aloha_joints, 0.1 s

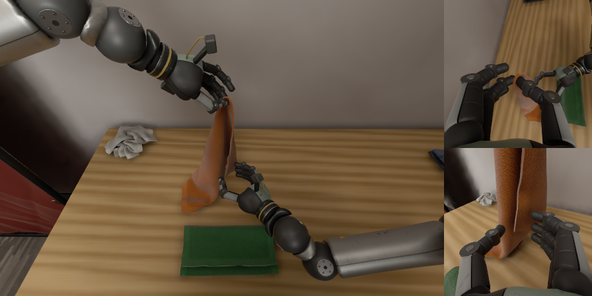R joints 48 48 -112 132 56 -32 120, 468 -27 927, 81 55 -22, 56 -83 0, 45, tips 0 -32 145, 23 30 147, 0 31 146, -23 31 147. L joints 106 46 -82 117 -53 12 173, 523 -2 1167, 25 -69 -68, -96 -9 -26, 0, tips 0 5 142, 23 -24 147, 0 -11 148, -23 -24 147. Torso joints 719. Base. Head 0 49. Camera 132 0 1443, 66 0 -75, 0 -100 0
[1.843, 0.802, -1.432, 2.050, -0.932, 0.215, 3.022, 0.00, 0.000, 0.005, 0.142, 0.023, -0.024, 0.147, 0.000, -0.011, 0.148, -0.023, -0.024, 0.147, 0.835, 0.846, -1.958, 2.300, 0.980, -0.564, 2.096, 0.36, 0.000, -0.032, 0.145, 0.023, 0.030, 0.147, 0.000, 0.031, 0.146, -0.023, 0.031, 0.147, 0.719, 0.000, 0.000, 0.000, 0.001, 0.850]

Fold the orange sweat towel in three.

[1.843, 0.803, -1.432, 2.051, -0.932, 0.215, 3.022, 0.00, 0.000, -0.009, 0.135, 0.023, -0.025, 0.147, 0.000, 0.006, 0.141, -0.023, -0.024, 0.147, 0.866, 0.851, -1.945, 2.267, 0.920, -0.560, 2.173, 0.36, 0.000, -0.032, 0.145, 0.023, 0.030, 0.147, 0.000, 0.031, 0.146, -0.023, 0.030, 0.147, 0.719, 0.000, 0.000, 0.000, 0.001, 0.852]
